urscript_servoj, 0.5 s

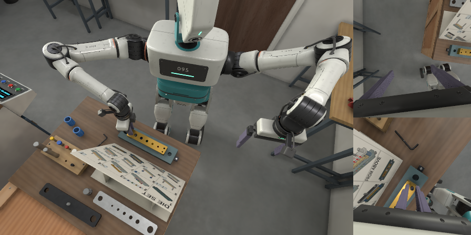R joints 110 55 -116 129 -87 76 151, 347 -217 67, 0 0 -100, -99 -17 0, 22. L joints -21 131 37 99 -51 92 -150, 407 330 298, 0 0 -100, 0 -100 0, 128. Torso joints 285. Base. Camera 678 58 910, -47 -6 -88, -19 98 4
servoj([1.9196, 0.9680, -2.0252, 2.2555, -1.5232, 1.3192, 2.6420]) # right
rq_move(212) # right
servoj([-0.3694, 2.2814, 0.6442, 1.7295, -0.8986, 1.6087, -2.6096]) # left
rq_move(0) # left
set_torso([0.285])
set_base([0.000, 0.000, 0.0000])

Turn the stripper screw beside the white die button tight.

servoj([1.9079, 0.9699, -2.0110, 2.2518, -1.5209, 1.3274, 1.5656]) # right
set_base([0.000, 0.000, 0.0001])
